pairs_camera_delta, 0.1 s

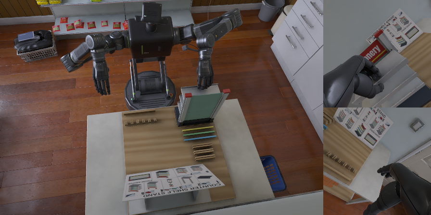R -285 -126 1088, -4 48 87, 15 87 -47, 96, tips 15 -12 123, 21 106 124, 4 106 125, -13 107 122, -28 104 102. L 199 -117 1090, -3 71 70, -1 -70 71, 15, tips 15 -31 125, 21 -62 125, 4 -62 126, -12 -62 121, -28 -65 109. Base. Camera 1981, 4 -48 -88

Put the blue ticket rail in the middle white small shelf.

R: position x=+0 y=+0 z=+0 rotation rx=+0.0 ry=-0.1 rz=+0.0 | L: position x=+0 y=-6 z=-7 grip=+1 thumb thumb_x=+0 thumb_y=+0 thumb_z=+0 index index_x=+0 index_y=+0 index_z=+0 middle middle_x=+0 middle_y=+0 middle_z=+0 ring ring_x=+0 ring_y=+0 ring_z=+0 little little_x=+0 little_y=+0 little_z=+0 | base forward=+0 left=+0 turn_left=+0.0
